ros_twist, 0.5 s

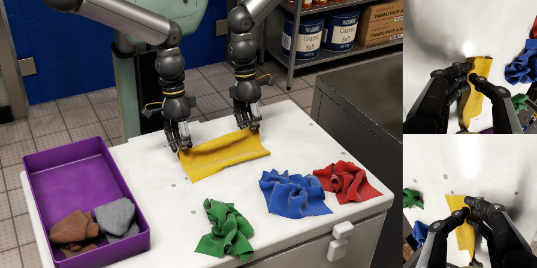R 474 -106 913, 28 0 -96, -96 0 -28, 0, tips 0 -9 144, 23 -1 144, 0 8 146, -23 -2 144. L 480 114 913, 29 1 -96, 96 -1 29, 0, tips 0 7 143, 23 -5 145, 0 -10 147, -23 -4 145. Base. Camera 1491 -527 1780, -72 34 -60, 43 90 0

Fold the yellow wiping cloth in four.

right_twist: {linear: {x: -0.066, y: 0.000, z: -0.045}, angular: {x: 0.00, y: -0.19, z: 0.00}}
right_gripper: {position: 0.000}
right_thumb: {thumb_x: 0.000, thumb_y: 0.000, thumb_z: 0.000}
right_index: {index_x: 0.000, index_y: 0.000, index_z: 0.000}
right_middle: {middle_x: 0.000, middle_y: 0.000, middle_z: 0.000}
right_ring: {ring_x: 0.000, ring_y: 0.000, ring_z: 0.000}
left_twist: {linear: {x: -0.066, y: -0.001, z: -0.045}, angular: {x: -0.01, y: -0.19, z: -0.02}}
left_gripper: {position: 0.000}
left_thumb: {thumb_x: 0.000, thumb_y: 0.000, thumb_z: 0.000}
left_index: {index_x: 0.000, index_y: 0.000, index_z: 0.000}
left_middle: {middle_x: 0.000, middle_y: 0.000, middle_z: 0.000}
left_ring: {ring_x: 0.000, ring_y: 0.000, ring_z: 0.000}
cmd_vel: {linear: {x: 0.000, y: 0.000}, angular: {z: 0.000}}
